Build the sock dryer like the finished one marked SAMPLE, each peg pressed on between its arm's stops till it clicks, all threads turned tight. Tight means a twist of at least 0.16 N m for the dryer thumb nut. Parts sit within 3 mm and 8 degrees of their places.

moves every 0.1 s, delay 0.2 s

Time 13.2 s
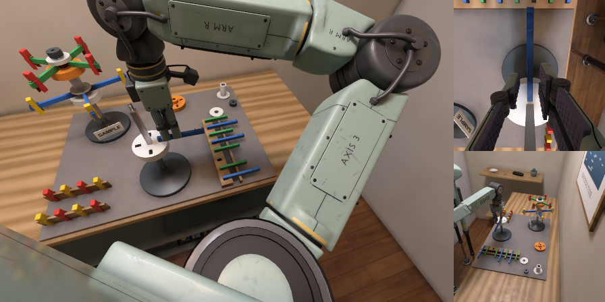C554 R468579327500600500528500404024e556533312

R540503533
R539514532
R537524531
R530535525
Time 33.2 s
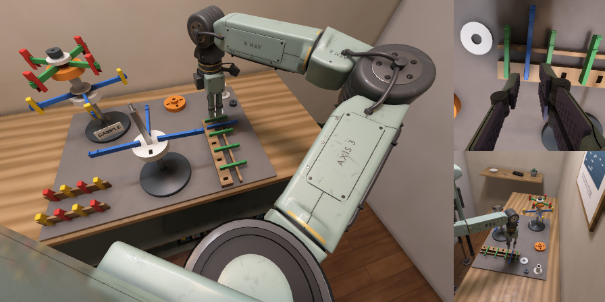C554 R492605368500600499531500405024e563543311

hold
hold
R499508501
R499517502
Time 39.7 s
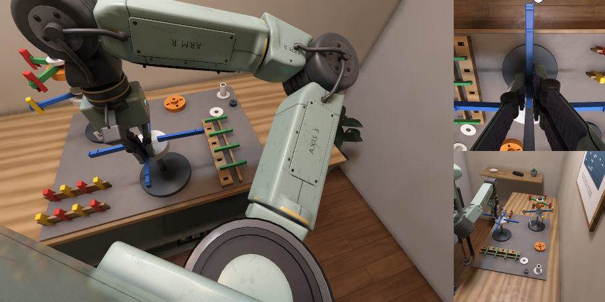C554 R457579309501600499404501472007e542543325

R500506500
R500506500
R500506500
R500506500
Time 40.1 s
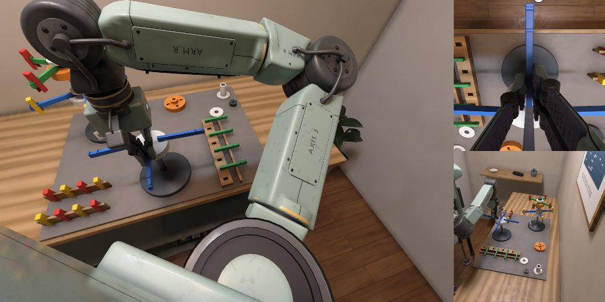C554 R458582309501600499404501472007e542544325

R500505500
R500503500
hold
hold
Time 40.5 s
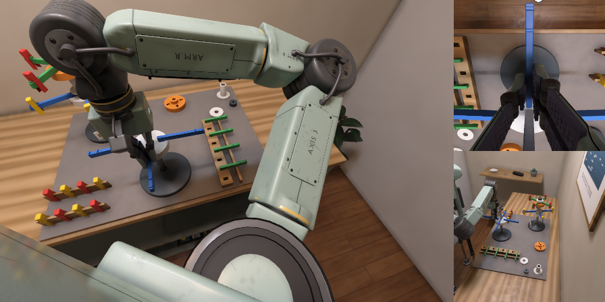C554 R457584309501600499404501472007e543546325

R500501500500500500517
hold
hold
hold
hold
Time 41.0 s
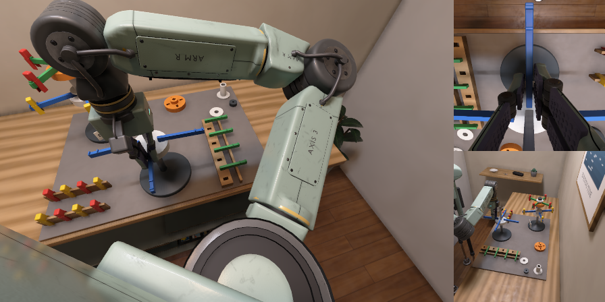C554 R457584309501600499404501472015e543546325

hold
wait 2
R500489500
R503480502500500501526
R517478510501503501500e520486485
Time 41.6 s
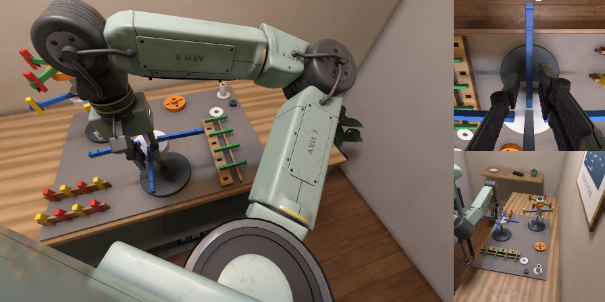C554 R458584309501600499404501472024e543545325

R533483520501506500500e538485474
R543489526500508500500e545493470
R546494528500509500500e544496467
R545498531500509500500e539500469
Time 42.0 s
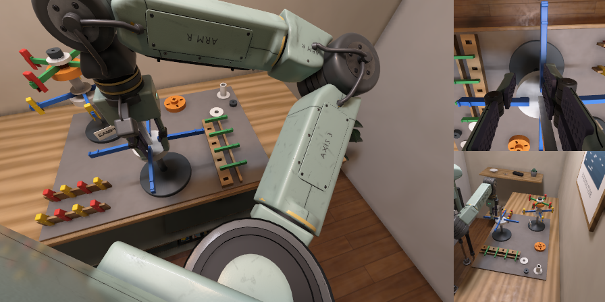C554 R464576313500600500403500476038e550541319

R543499533500510499500e531501473
R537503539500510499500e523496475
R530506544501510499500e514495483
R521510548501510499500e504500496
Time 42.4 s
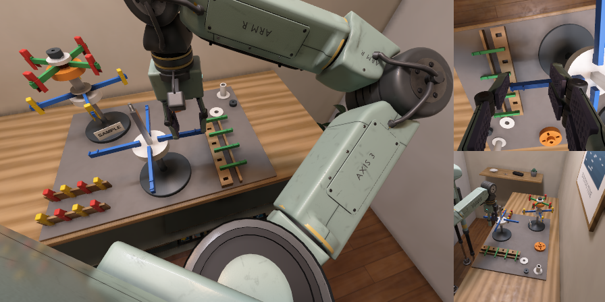C554 R483575325500600499401500489050e567541307

R514514552501510500500e496506508
R507517554500509500500
R504517553501509500500
R502518554501509499500
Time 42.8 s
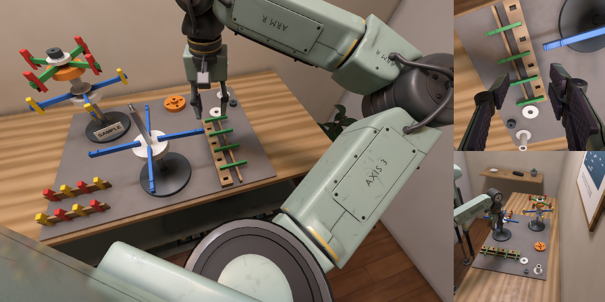C554 R493579346500600499400500505050e569543305

R502518554501509499500
R502518554501509500500
R502518553502509500500
R502518554502509500500
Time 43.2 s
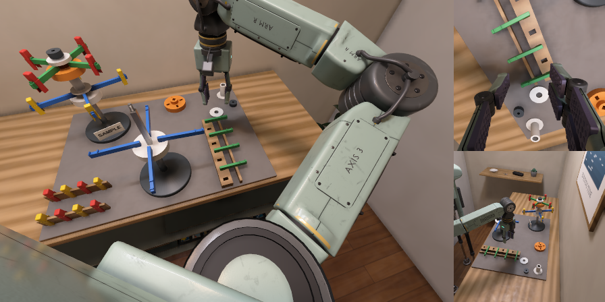C554 R495586365500600498401501516050e563545312

R501518553501509499500
R501518553501509499500
R501519554502509500500
R502518553502509500500
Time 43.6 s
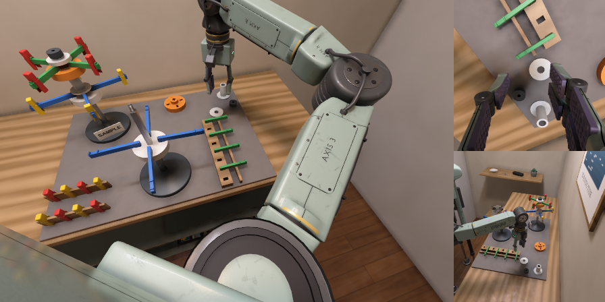C554 R496593386500600498404501528050e554549320

R502517553502509500500
R500517548501508499500
R500516543501507499500
R499517535502506499500
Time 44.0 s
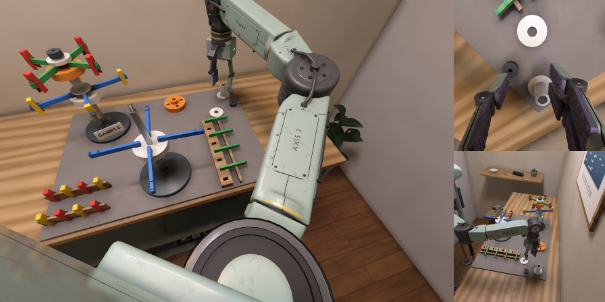C554 R499601410500600499409500542050e533555331

R499520522
R498519511
R498511505501500500500
hold
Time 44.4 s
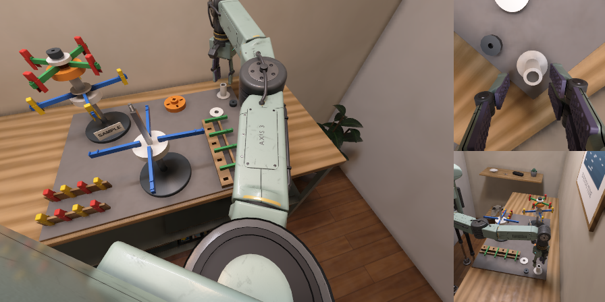C554 R499607421500600499412501548050e520558335

hold
hold
hold
R499508500
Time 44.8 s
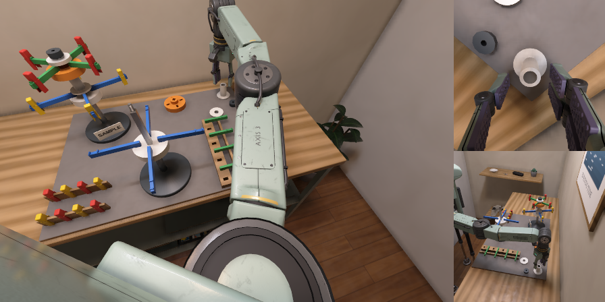C554 R499610423500600500412500548050e518560335

R499517500
R499524500
R500523500
R500518499
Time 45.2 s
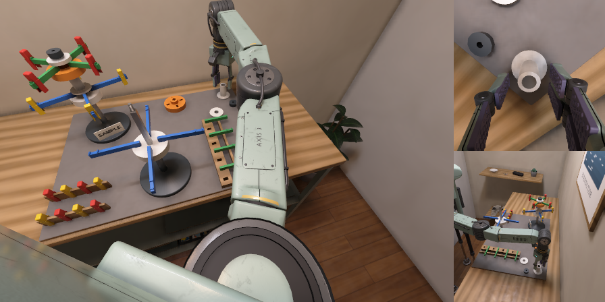C554 R499614423500600500412500548050e519561335

R500511500
hold
hold
R500500500
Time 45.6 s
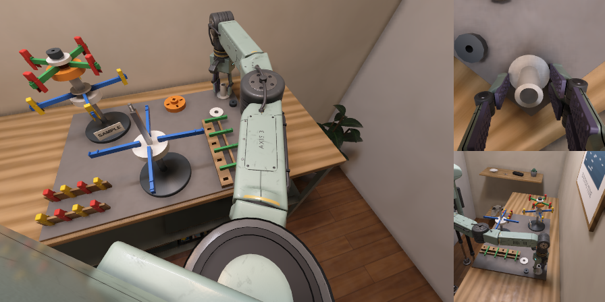C554 R499620423500600500412500548050e521565335

R500500500500500500460
R500500500500500500460
R500500500500500500460
R500500500500500500460
R500500500500500500461
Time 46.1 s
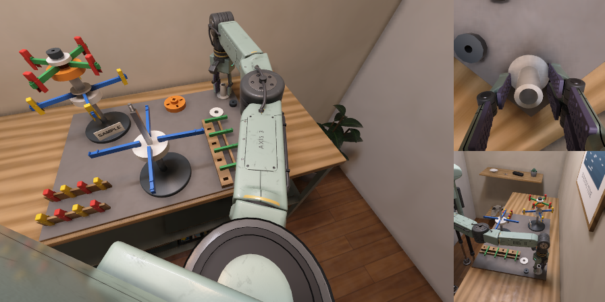C554 R499621423500600500412500548039e521565335

hold
hold
hold
hold
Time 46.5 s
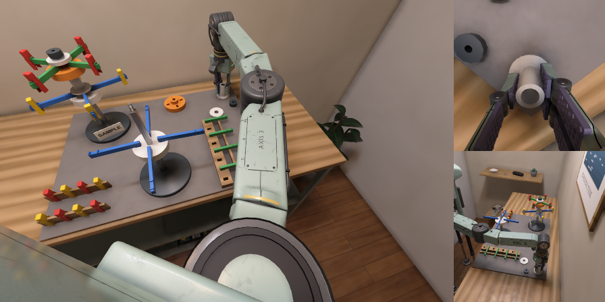C554 R499621423500600500412500548026e521565335

hold
hold
hold
R500489500
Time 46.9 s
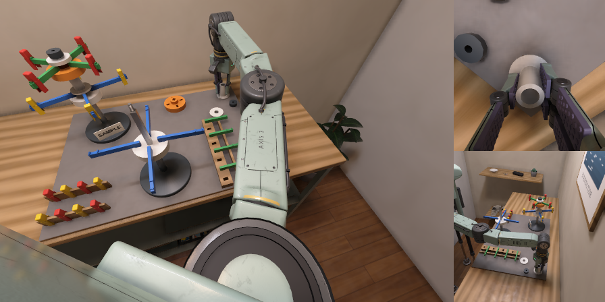C554 R498621423500600500412500548025e521565335

R499478498
R494468488
R489465476
R486464466
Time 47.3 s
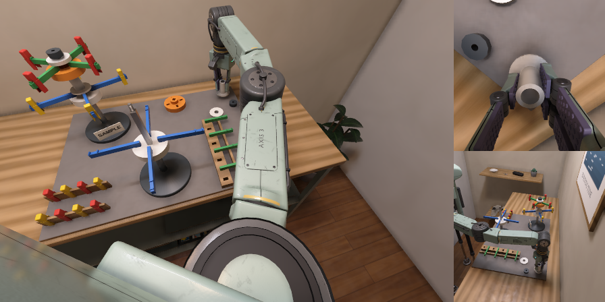C554 R498615422500600500412500548025e521563335

R483464461
R482463458
R482463458
R481464458
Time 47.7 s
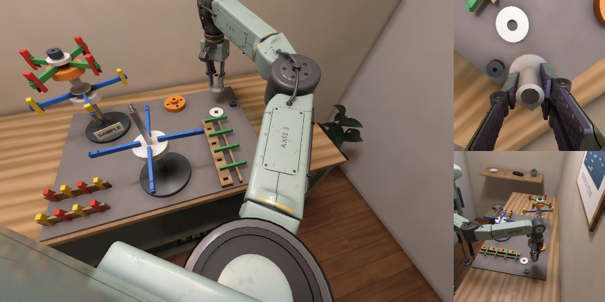C554 R492600408501600501412500548025e534555331

R481463458
R481463457
R481462457
R481463458
